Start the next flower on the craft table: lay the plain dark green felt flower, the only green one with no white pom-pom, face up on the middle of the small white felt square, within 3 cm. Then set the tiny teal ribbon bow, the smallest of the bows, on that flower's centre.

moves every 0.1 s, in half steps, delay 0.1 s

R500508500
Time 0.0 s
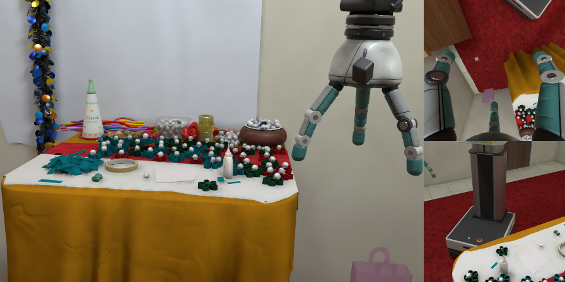C515 R553538397500600500436500577142t500418647i571541647m429541647e532477383

R497508507t500504500i497498500m503498500
R491508517500496500500t500507500i494497500m506497500
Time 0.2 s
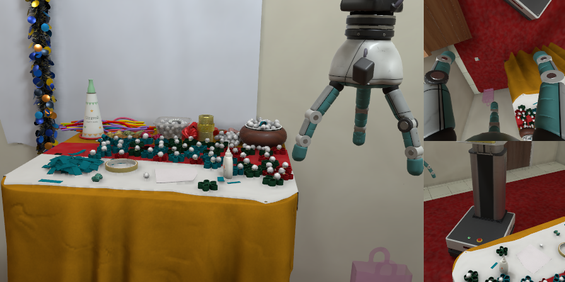C515 R553538397500600500436500577142t500418647i571541647m429541647e532477383

R482508536500492500500t500510500i492495500m508495500
R472508559500488500500t500510500i491495500m509495500
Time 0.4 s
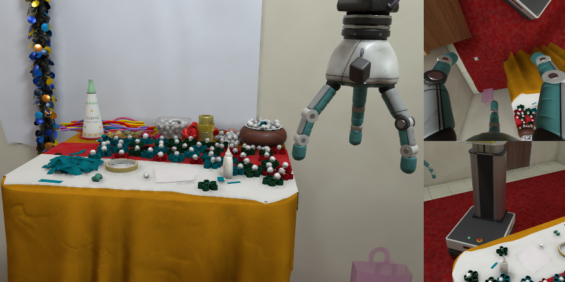C515 R551538400500600500435500576133t500425647i565537647m435537647e531477385

R462508579500486500500t500509500i491495500m509495500
R454508593500482500500t500506500i491495500m509495500
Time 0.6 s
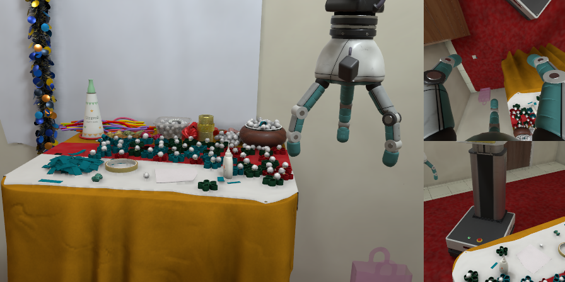C515 R547538408500600500431500572120t500432647i559534647m441534647e528477392

R450508603500482500500t500505500i491495500m509495500
R449508605500480500500t500505500i491495500m509495500
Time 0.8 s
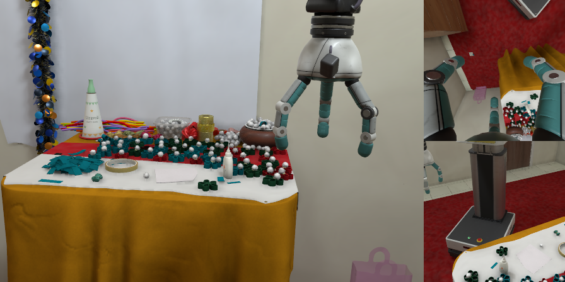C515 R544538415500600500427500569112t500435647i555532647m445532647e526477396

R451508604501480502500t500507500i491495500m509495500
R450508603501480502500t500507500i491495500m509495500
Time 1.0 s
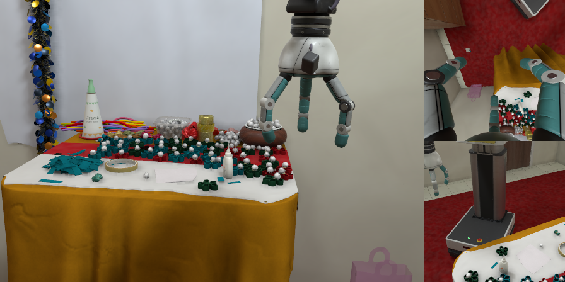C515 R537538428500600500422501562099t500439647i548528647m452528647e520477410

R450508603503480501500t500508500i490494500m510494500
R448508604502480499500t500508500i490494500m510494500
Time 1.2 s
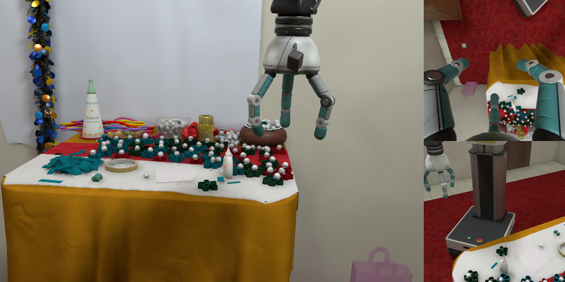C515 R532538439500600500418500557087t500444647i543525647m457525647e517477419

R448508604500480500500t500508500i490494500m510494500
R448508604501482502500t500508500i496497500m504497500
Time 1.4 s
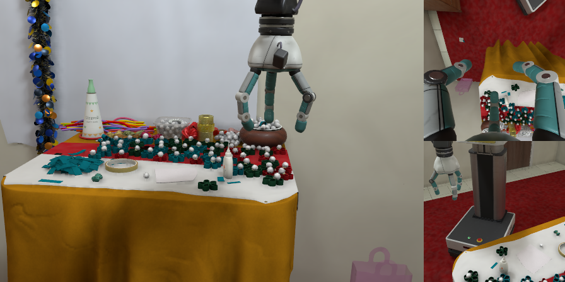C515 R528538446501600500415501552077t500448647i538522647m462522647e515477424

R450508603501482502500t500508500i496498500m504498500
R450508603501480502500t500509500
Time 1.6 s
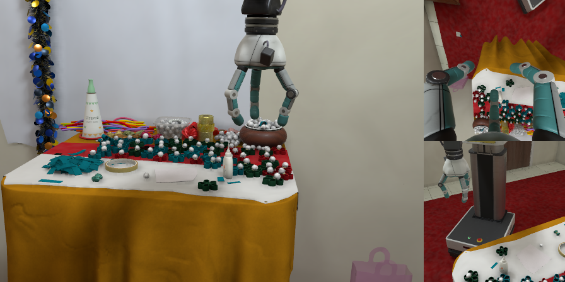C515 R523538457500600500412500547069t500453647i535520647m465520647e511477434

R449508605500480500500t500505500
R449508605500480500500t500506499
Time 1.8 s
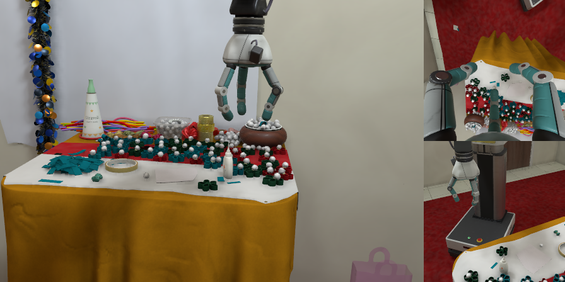C515 R518538467500600500409500541064t500458647i533519647m467519647e507477443

R450508603502480499500t500503499i495497499m505497499
R450508603501480502500t500506498i491495497m509495497
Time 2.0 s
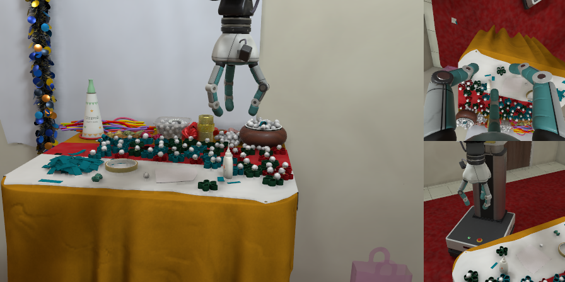C515 R512538480501600500405501533059t500462646i532519647m468519647e501477458

R453508596501482502500t500501501i500500499m500500499
R458508589501484502500t500500501i503502501m497502501
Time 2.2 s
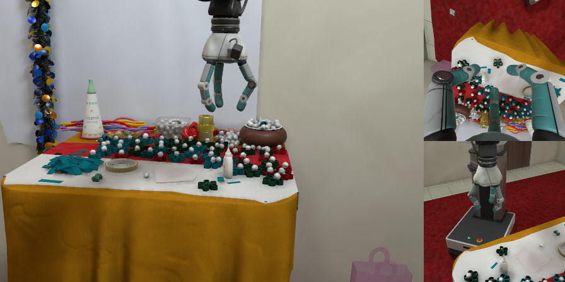C515 R508538488500600500404500528051t500464646i528516645m472516645e499477463

R468508566502488499500
R478508544500492500500
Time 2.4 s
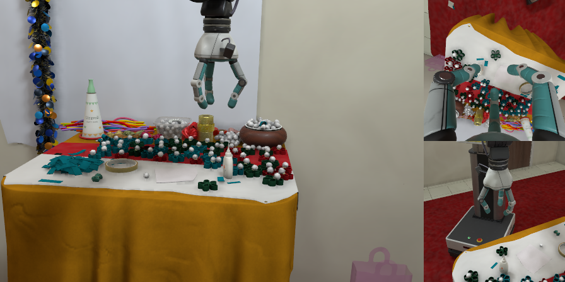C515 R504538497500600500403500522057t500463647i531518646m469518646e495477472

R488508523500496500500
R496508509501498502500
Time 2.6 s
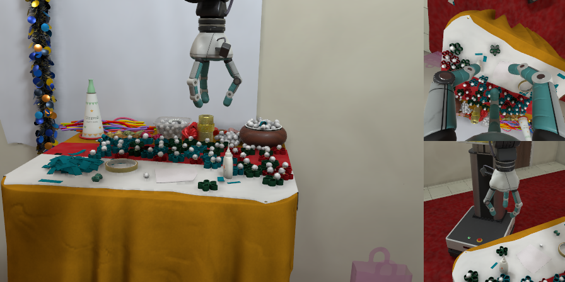C515 R502538500500600500402500520058t500463647i532519647m468519647e493477477

hold
hold
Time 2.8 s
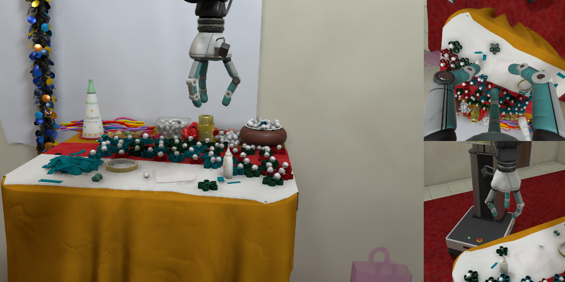C515 R502538501500600500402500520058t500463647i532519647m468519647e493477478

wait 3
R500512500
R500522500e498514501
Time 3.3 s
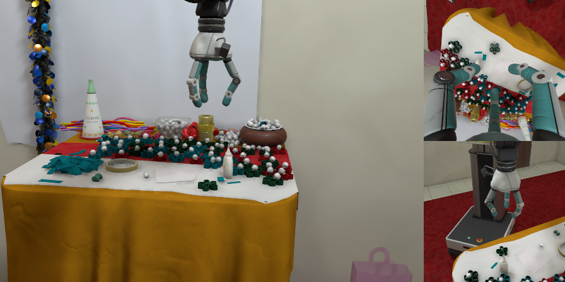C515 R502538501500600500402500520058t500463647i532519647m468519647e493477478

R500536500e498528501
R500552500e498540501
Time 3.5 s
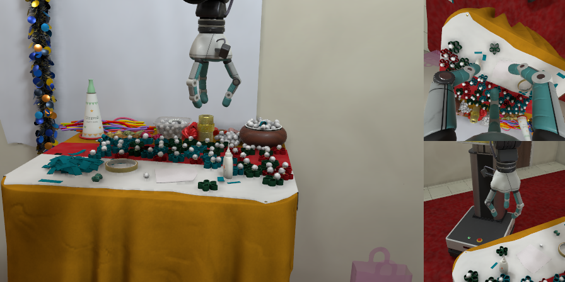C515 R502539501500600500402500520058t500463647i532519647m468519647e493478478

R500564500e498548501
R500572500e500550500
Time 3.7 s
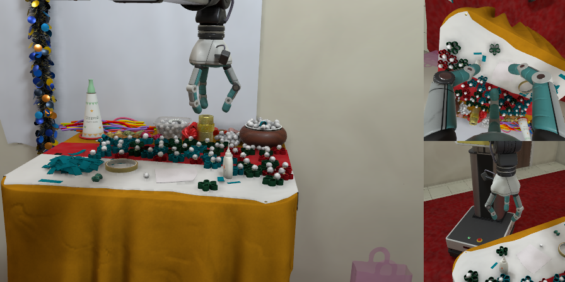C515 R502543501500600500402500520058t500463647i532519647m468519647e493482478

R500570500e500548500
R500568500e500548500
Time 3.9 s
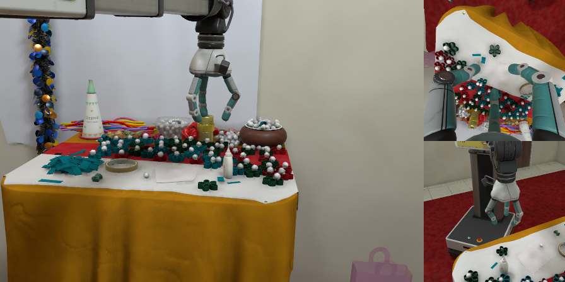C515 R502548501500600500402500520058t500463647i532519647m468519647e493487478

R500568500e500548500
R500570500e500548500
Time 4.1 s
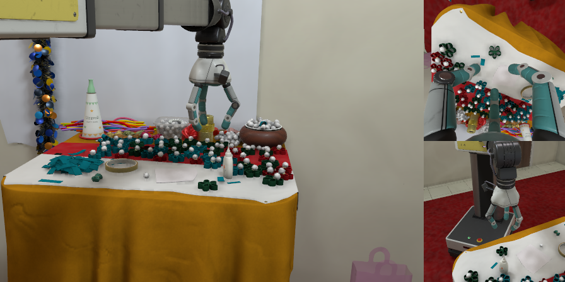C515 R502553501500600500402500520058t500463647i532519647m468519647e493492478

R500568500e500548500
R500568500e500548500
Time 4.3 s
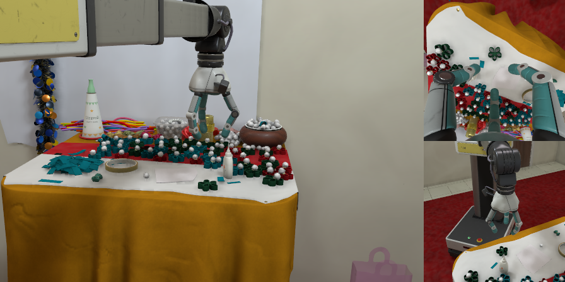C515 R502558501500600500402500520058t500463647i532519647m468519647e493497478

R500568500e500548500
R500566500e499548498
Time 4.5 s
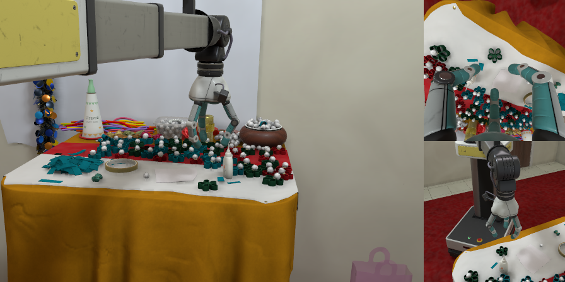C515 R502564501500600500402500520058t500463647i532519647m468519647e493505478

R500556500e499548498
R500542500e499534498
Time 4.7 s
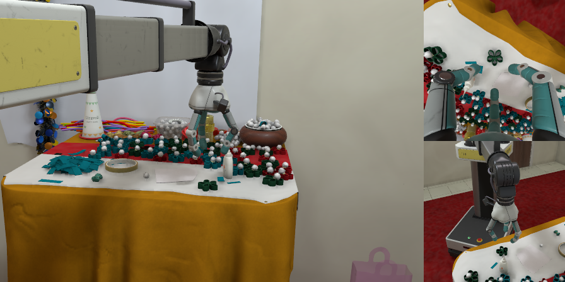C515 R502568501500600500402500520058t500463647i532519647m468519647e493507478

hold
hold
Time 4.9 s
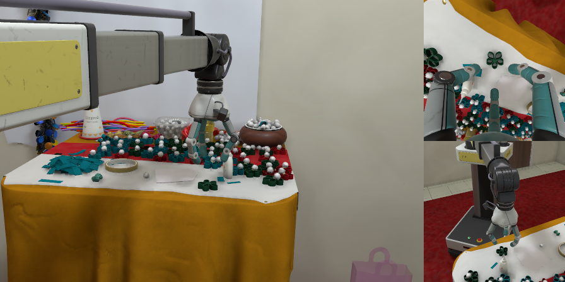C515 R502572501500600500402500520058t500463647i532519647m468519647e493512478

hold
hold
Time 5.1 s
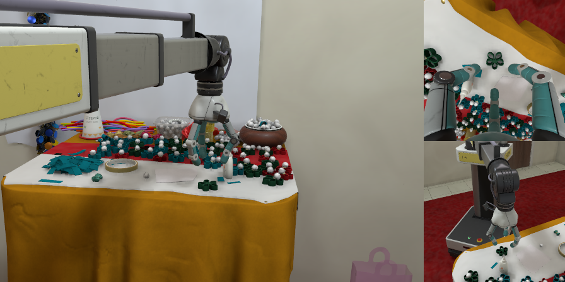C515 R502572501500600500402500520058t500463647i532519647m468519647e493512478

R500508493
R502508487
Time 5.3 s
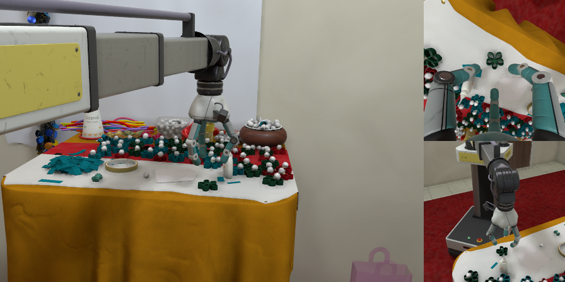C515 R502572501500600500402500520058t500463647i532519647m468519647e493512478

hold
R500508496
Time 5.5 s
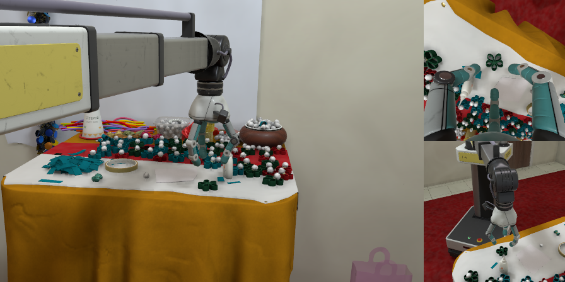C515 R502572499500600500402500520058t500463647i532519647m468519647e493512477

hold
hold
hold
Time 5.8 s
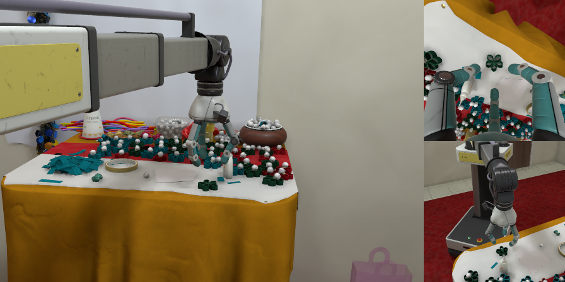C515 R502572499500600500402500520058t500463647i532519647m468519647e493512476

hold
R500510500
R500518500e500510500
R500534500e500526500
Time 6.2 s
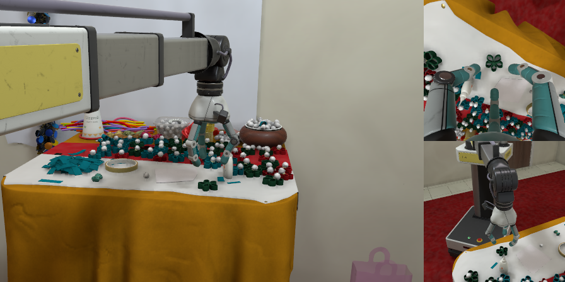C515 R502573499500600500402500520058t500463647i532519647m468519647e493512476

R500552500e500540500
R500564500e500548500
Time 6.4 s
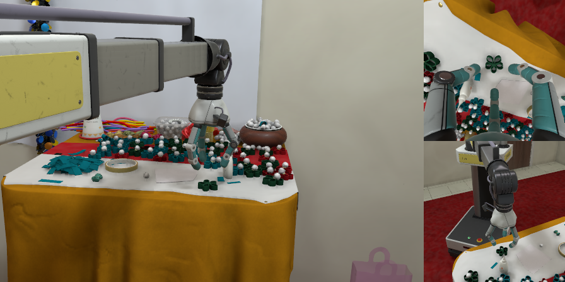C515 R502575499500600500402500520058t500463647i532519647m468519647e493514476

R500566500e500550500
R500564500e500548500
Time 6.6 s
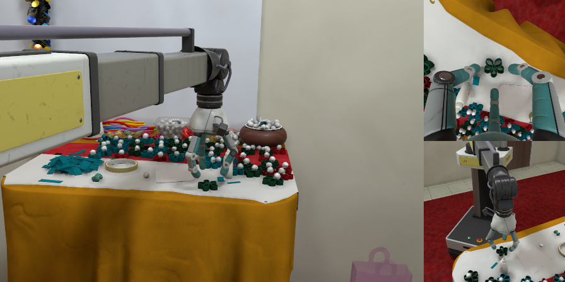C515 R502582499500600500402500520058t500463647i532519647m468519647e493521476

R500554500e500546500
R500536500e500528500
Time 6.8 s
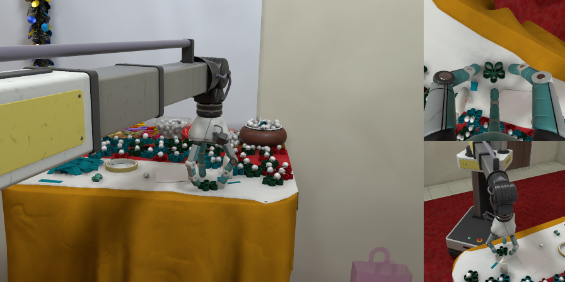C515 R502587499500600500402500520058t500463647i532519647m468519647e493526476

hold
Ri501500500m499500500
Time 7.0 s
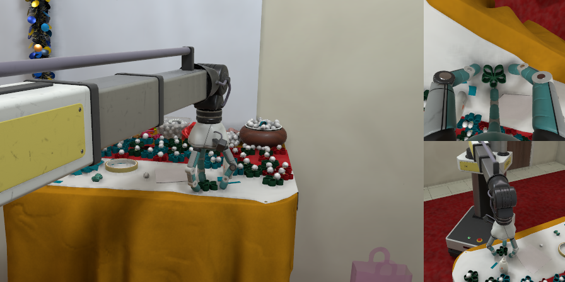C515 R502588499499600501402499520058t500463647i532519647m468518647e493528476

hold
hold
Rt500503500i497498500m503499500
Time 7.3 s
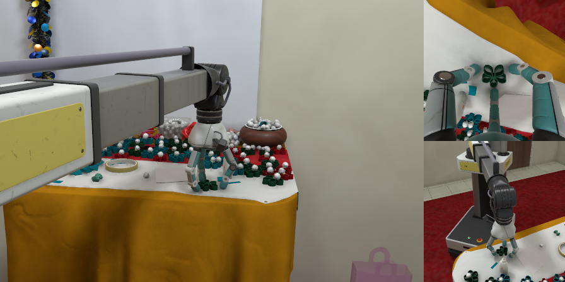C515 R502588499500600500402499520059t500463647i532518647m468518647e493527476

Rt500506500i496498500m505498500
Ri496498500
Rt500506500i496498500m504497500
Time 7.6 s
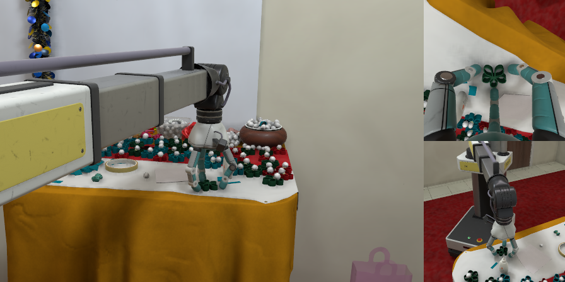C515 R502588499500600500402500520054t500466647i530517647m470518647e493527476

Rt500506500i496498500m504497500
Rt500506500i496498500m504497500
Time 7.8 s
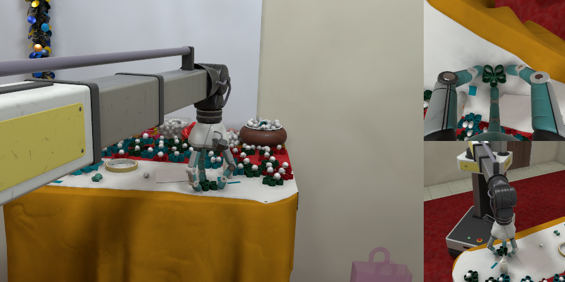C515 R502588499500600500402500520048t500469647i528516647m472516647e493527476

Rt500506500i496498500m504498500
Rt500501500i500499500m504498500
